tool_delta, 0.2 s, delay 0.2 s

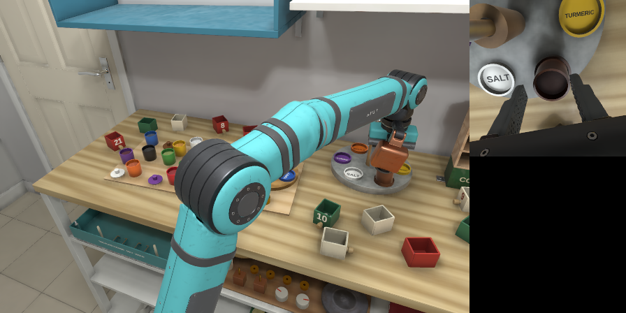R 385 560 738, 0 100 0, 95 0 -31, 54. Camera 641, -3 57 82, 100 6 0

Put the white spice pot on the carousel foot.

R506409469501501475500
